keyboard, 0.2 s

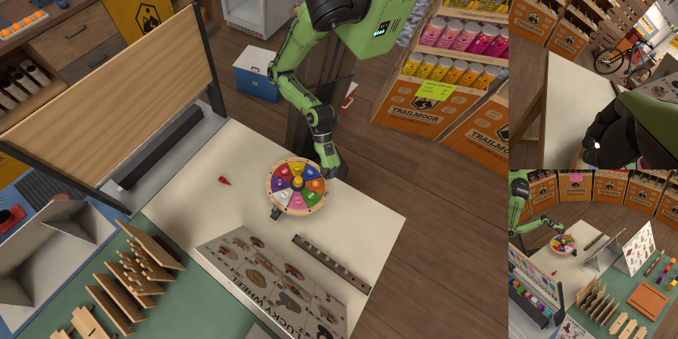R 220 782 389, -6 99 -12, 35 -9 -93, 2, tips 16 40 124, 24 54 124, 6 59 126, -10 43 56. Base. Camera 849, -6 89 46, 100 6 0

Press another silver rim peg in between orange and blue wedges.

> d1 r1 s4 x2 thumb 0 -4 2 index 1 1 1 middle 0 2 1
